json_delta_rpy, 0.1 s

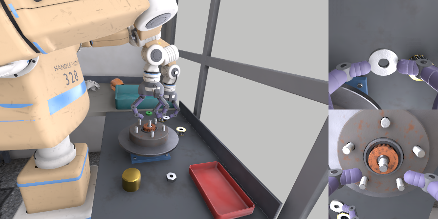R 342 4 146, 0 0 -100, -100 -2 0, 50, tips 0 -33 131, 0 33 131. L 452 154 68, -1 0 -100, 100 6 -1, 30, tips 0 24 130, 0 -23 131. Base. Camera 233 -570 427, 25 89 -38, 97 -24 8

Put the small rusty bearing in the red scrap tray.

{"right": {"position": {"x": 0.1, "y": 0.5, "z": -10.4}}, "left": {"position": {"x": 7.1, "y": 9.6, "z": -10.5}, "grip": 0.12}}
